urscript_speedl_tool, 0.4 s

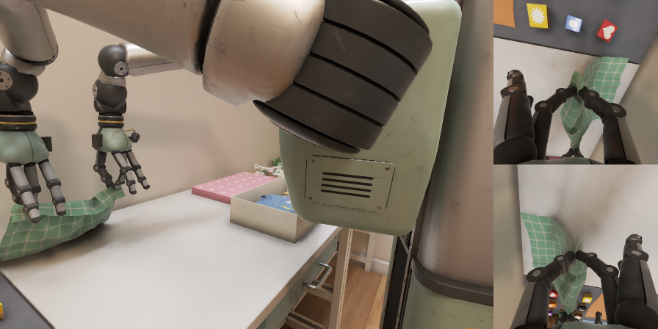R -342 206 699, -1 100 -2, 96 0 -26, 0, tips 0 -9 145, 23 84 143, 0 6 147, -23 78 145. L -428 205 520, 1 100 0, -88 1 47, 0, tips 0 12 146, 23 -86 142, 0 -4 147, -23 -78 145. Base. Camera 352, 1 19 98, 100 -5 0

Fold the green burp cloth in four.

speedl(in_tool([0.028, 0.024, -0.097, 0.00, 0.00, 0.03]), a=5) # right
rq_move(255) # right
set_thumb([0.000, 0.000, 0.000]) # right
set_index([0.000, 0.000, 0.000]) # right
set_middle([0.000, 0.000, 0.000]) # right
set_ring([0.000, 0.000, 0.000]) # right
speedl(in_tool([-0.019, -0.036, -0.096, -0.01, -0.03, -0.16]), a=5) # left
rq_move(255) # left
set_thumb([0.000, 0.000, 0.000]) # left
set_index([0.000, 0.000, 0.000]) # left
set_middle([0.000, 0.000, 0.000]) # left
set_ring([0.000, 0.000, 0.000]) # left
set_base([0.000, 0.000, 0.000])
